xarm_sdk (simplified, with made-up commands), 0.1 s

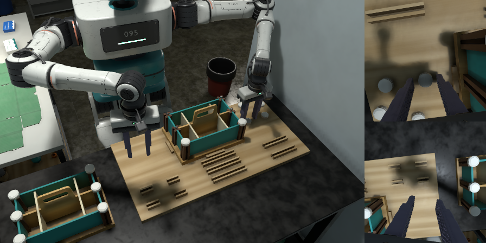R 514 -82 217, 0 0 -100, -17 -99 0, 44. L 354 415 47, 0 0 -100, 9 -100 0, 48. Base. Camera 1124 -184 986, -64 25 -72, 34 94 2
right.set_servo_cartesian([513.6, -81.8, 216.6, 179.9, -0.1, -9.5])
right.set_gripper_position(293)
left.set_servo_cartesian([354.5, 414.7, 46.9, -179.9, 0.1, 5.4])
left.set_gripper_position(316)
base.move(0.0, 0.0, 0.0)

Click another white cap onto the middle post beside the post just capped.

right.set_servo_cartesian([513.6, -81.8, 216.5, 179.9, -0.1, -9.5])
left.set_servo_cartesian([354.4, 414.8, 36.5, -179.9, -0.1, 5.4])
